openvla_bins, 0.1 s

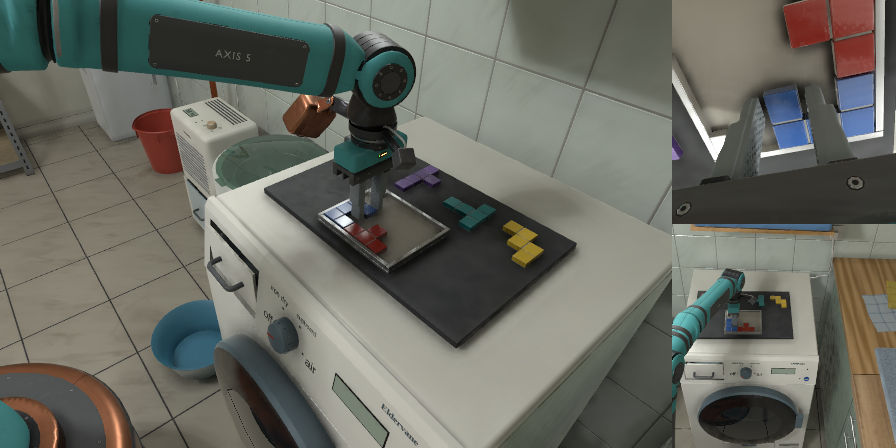R 51 -30 746, -1 78 62, -76 39 -51, 32. Camera 483, 1 -78 -63

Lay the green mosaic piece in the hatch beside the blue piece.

128 126 126 128 128 128 87
